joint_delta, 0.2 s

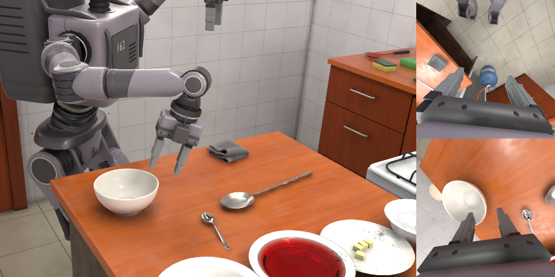R joints 96 60 -89 65 -96 113 -107, 444 -520 118, -27 -13 -95, 89 34 -30, 50. L joints 139 23 -108 84 -46 99 -122, 404 120 322, 0 0 -100, 0 100 0, 94. Torso joints 355. Camera 747 -1525 650, -19 90 -40, 97 22 5

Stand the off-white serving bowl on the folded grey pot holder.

R500500501499500500500500
